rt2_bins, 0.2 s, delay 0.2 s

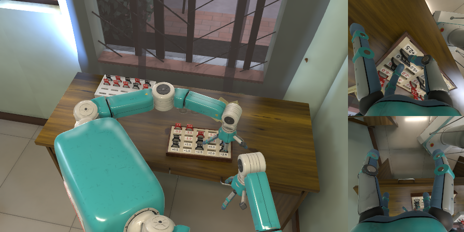R 397 -278 181, 0 0 -100, 0 100 0, 126, tips 0 -73 123, 72 0 123, 0 72 123, -72 0 123. L 553 -14 69, 0 1 -100, -63 -78 0, 16, tips 0 15 123, 92 0 112, 0 -14 124, -93 0 111. Base. Camera -80 -592 1197, 35 56 -75, 85 -53 0

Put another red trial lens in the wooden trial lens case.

0 128 128 128 128 128 128 0 128 128 128 128 128 128 128 128 128 128 128 128 120 147 138 128 128 126 220 128 128 128 129 128 127 128 128 128 128 128 128 128 128 128
